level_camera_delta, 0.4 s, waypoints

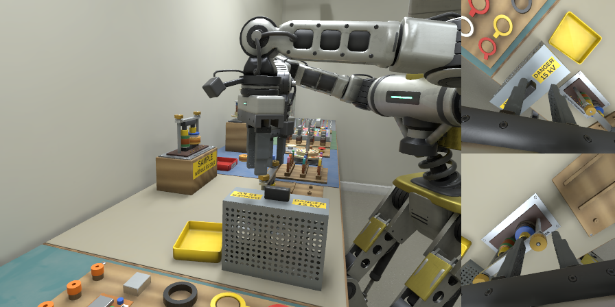R 125 202 812, 0 100 0, 69 0 72, 44. L 49 136 517, 0 100 0, -23 0 97, 36. Base. Camera 335, 0 22 98, 100 -2 0

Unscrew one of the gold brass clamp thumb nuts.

R501500500500459500471 L500500500 B500500500
